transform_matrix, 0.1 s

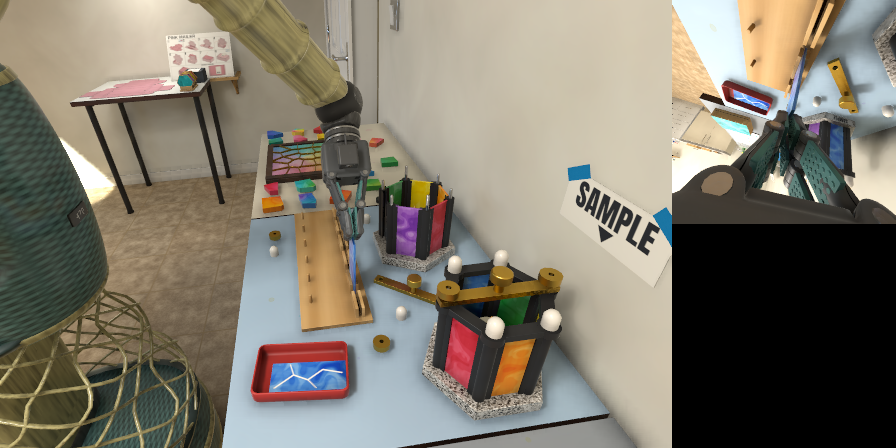R 719 -165 138, -2 -71 -70, 100 1 -3, 3. Camera 650 -689 480, 7 84 -53, 99 -11 -5
matrix: -0.031 0.999 -0.017 0.719 0.702 0.009 -0.712 -0.165 -0.712 -0.034 -0.702 0.138; gripper: 0.003

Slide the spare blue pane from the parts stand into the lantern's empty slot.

matrix: -0.031 0.999 -0.016 0.719 0.702 0.010 -0.712 -0.165 -0.711 -0.033 -0.702 0.143; gripper: 0.000
